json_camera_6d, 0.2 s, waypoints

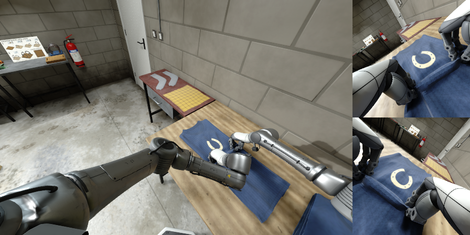R 364 194 840, -7 74 66, -66 -53 53, 2, tips 16 33 134, 25 51 135, 8 52 135, -11 53 132. L 238 260 769, 6 68 73, 55 59 -59, 2, tips 16 -35 135, 25 -52 135, 8 -54 136, -11 -52 132. Base. Head 7 44. Camera 740, 0 -72 -69
{"right": {"position": [0.364, 0.194, 0.840], "rotation": [-0.752, 0.399, -0.524, -0.655, -0.535, 0.534], "gripper": 0.002, "thumb": [0.016, 0.033, 0.134], "index": [0.025, 0.051, 0.135], "middle": [0.008, 0.052, 0.135], "ring": [-0.011, 0.053, 0.132]}, "left": {"position": [0.238, 0.260, 0.769], "rotation": [0.835, -0.439, 0.331, 0.546, 0.591, -0.594], "gripper": 0.002, "thumb": [0.016, -0.035, 0.135], "index": [0.025, -0.052, 0.135], "middle": [0.008, -0.054, 0.136], "ring": [-0.011, -0.052, 0.132]}, "base": [0.000, 0.000, 0.000], "head": [0.129, 0.761]}

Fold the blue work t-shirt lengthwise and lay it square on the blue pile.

{"right": {"position": [0.364, 0.198, 0.841], "rotation": [-0.754, 0.393, -0.526, -0.653, -0.535, 0.536], "gripper": 0.001, "thumb": [0.022, 0.079, 0.111], "index": [0.017, 0.028, 0.121], "middle": [0.005, 0.039, 0.127], "ring": [-0.011, 0.051, 0.131]}, "left": {"position": [0.238, 0.263, 0.772], "rotation": [0.842, -0.430, 0.325, 0.536, 0.598, -0.596], "gripper": 0.000, "thumb": [0.023, -0.083, 0.110], "index": [0.017, -0.027, 0.121], "middle": [0.005, -0.038, 0.128], "ring": [-0.011, -0.052, 0.131]}, "base": [0.000, 0.000, 0.000], "head": [0.129, 0.761]}
